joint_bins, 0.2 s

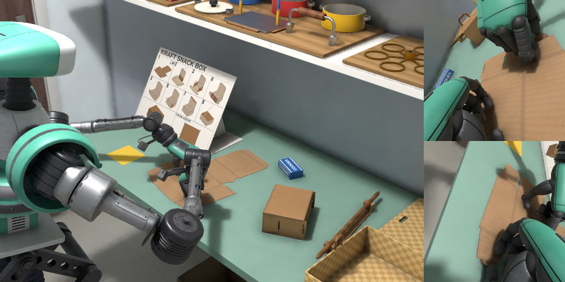R joints 60 47 -64 107 71 -64 -28, 472 -99 4, 9 -16 -98, 22 96 -14, 9, tips 17 30 106, 18 64 108, 6 44 75, -10 40 67, -22 39 60. L joints 48 30 -48 94 58 -56 -23, 550 29 -1, 16 -7 -98, -46 88 -13, 20, tips 17 -23 105, 17 -71 107, 6 -43 74, -10 -40 66, -21 -39 60. Torso joints 219. Base. Camera -254 -1245 984, 50 72 -49, 82 -57 0

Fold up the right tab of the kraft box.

119 137 134 130 139 143 116 21 128 128 128 128 128 128 128 128 128 128 128 128 128 128 128 128 128 128 128 128 128 128 64 128 128 128 128 128 128 128 128 128 128 128 128 128 128 128 128 128 128 128
